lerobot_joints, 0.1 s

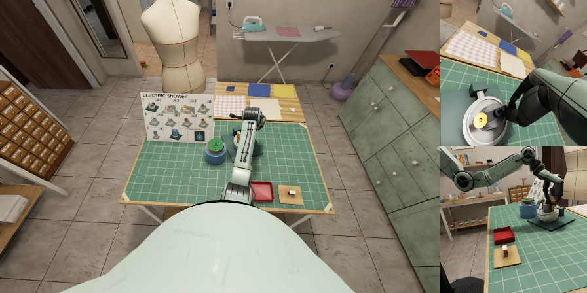R joints 11 29 82 -11 -75 17, 748 -144 1007, -1 0 -100, 88 -47 -1, 10, tips 19 36 149, 21 76 150, 8 52 89, -14 48 80. Torso joints 780. Camera 103 3 1750, 58 3 -81, 5 -100 0
{"j1.pos": 10.7, "j2.pos": 28.5, "j3.pos": 81.5, "j4.pos": -10.6, "j5.pos": -74.9, "j6.pos": 16.6, "grip.pos": 8, "thumb_x.pos": 19.5, "thumb_y.pos": 35.7, "thumb_z.pos": 148.9, "index_x.pos": 20.9, "index_y.pos": 76.3, "index_z.pos": 150.2, "middle_x.pos": 8.1, "middle_y.pos": 52.4, "middle_z.pos": 89.3, "ring_x.pos": -13.6, "ring_y.pos": 48.2, "ring_z.pos": 79.6, "t1.pos": 779.9}

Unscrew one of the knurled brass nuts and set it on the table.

{"j1.pos": 12.4, "j2.pos": 28.4, "j3.pos": 81.7, "j4.pos": -5.0, "j5.pos": -73.8, "j6.pos": 7.8, "grip.pos": 5, "thumb_x.pos": 19.5, "thumb_y.pos": 34.7, "thumb_z.pos": 148.9, "index_x.pos": 20.9, "index_y.pos": 71.3, "index_z.pos": 150.2, "middle_x.pos": 8.1, "middle_y.pos": 52.3, "middle_z.pos": 89.3, "ring_x.pos": -13.6, "ring_y.pos": 48.3, "ring_z.pos": 79.2, "t1.pos": 779.9}
